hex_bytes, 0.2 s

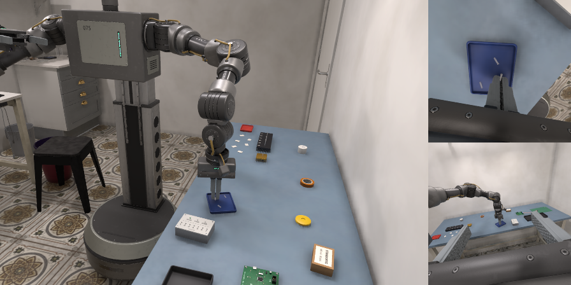R -591 110 993, 92 7 -39, -38 -11 -92, 110. L 25 522 779, 1 100 0, -100 1 1, 2. Camera 549, 2 40 91, 100 -4 0

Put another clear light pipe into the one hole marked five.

8008008008008008000007CB7E78368107FB801F3F
